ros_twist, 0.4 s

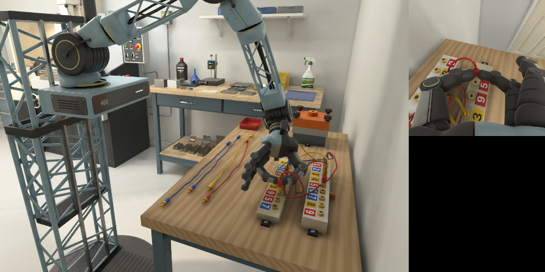R 740 -56 964, 14 -87 -48, -99 -16 1, 4, tips 0 -17 159, 30 93 177, 0 11 162, -30 92 177. Base. Camera 775 -762 1350, -32 88 -35, 94 34 0

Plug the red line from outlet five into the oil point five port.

twist: {linear: {x: -0.001, y: 0.003, z: -0.007}, angular: {x: -0.02, y: -0.01, z: 0.00}}
gripper: {position: 0.000}
thumb: {thumb_x: 0.000, thumb_y: 0.000, thumb_z: 0.000}
index: {index_x: 0.000, index_y: 0.000, index_z: 0.000}
middle: {middle_x: 0.000, middle_y: 0.000, middle_z: 0.000}
ring: {ring_x: 0.000, ring_y: 0.000, ring_z: 0.000}
cmd_vel: {linear: {x: 0.000, y: 0.000}, angular: {z: 0.000}}
